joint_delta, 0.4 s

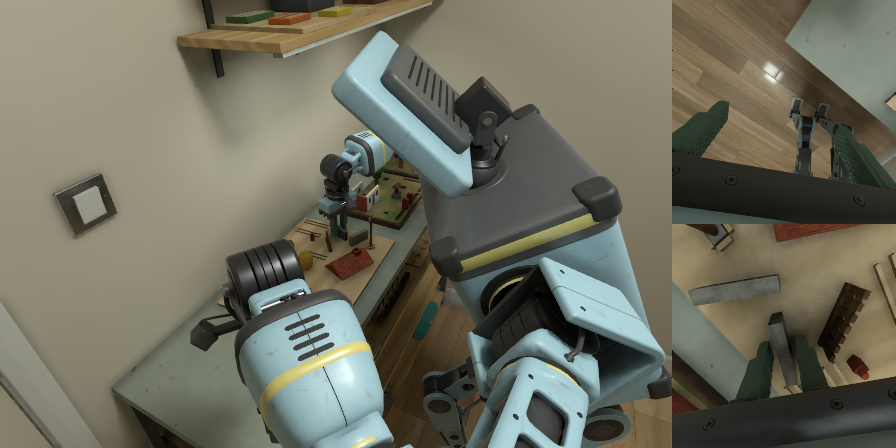R joints 107 79 -88 121 -98 82 86, 403 -391 34, 0 -1 -100, 69 72 -1, 24. L joints 145 64 -93 120 110 -102 58, 408 301 244, -1 0 -100, 0 -100 0, 110. Torso joints 376. Base. Camera 290 624 741, 10 -82 -56, -100 -9 -4

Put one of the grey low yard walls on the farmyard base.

R501501500497505498491476 L501500500500500500500500 B500500500
